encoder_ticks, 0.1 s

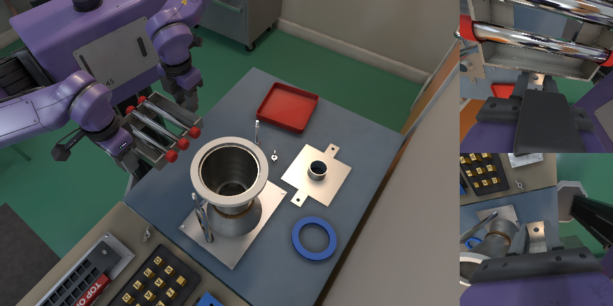R joints 121 54 78 131 -34 -107 7, 354 -145 243, 1 0 -100, -98 -22 -1, 32. L joints 147 30 61 131 -26 -77 23, 308 62 243, 0 -1 -100, -98 -22 0, 32. Torso joints 741. Base. Camera 805 -171 823, -45 31 -84, 65 76 -6
3419,2657,2941,3541,1659,829,2128,32,3723,2387,2738,3543,1749,1170,2315,32,741,0,0,2048

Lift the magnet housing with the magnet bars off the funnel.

3358,2683,2900,3595,1542,891,2123,22,3679,2332,2702,3581,1639,1282,2343,0,741,0,0,2048
